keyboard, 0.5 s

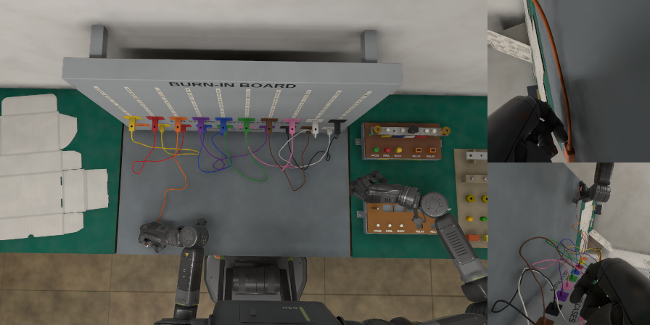R 374 1112 101, -33 59 74, -91 0 -41, 16, tips 17 25 106, 17 69 108, 7 44 74, -10 40 66, -21 39 60. L -324 1272 -122, -56 59 -59, 73 0 -69, 13, tips 16 -27 106, 17 -67 107, 6 -43 74, -10 -40 66, -22 -39 60. Base. Camera 1275, 1 99 13, 100 -1 0

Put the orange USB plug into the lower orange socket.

L> f1 x1 thumb 1 0 0 index 0 0 1
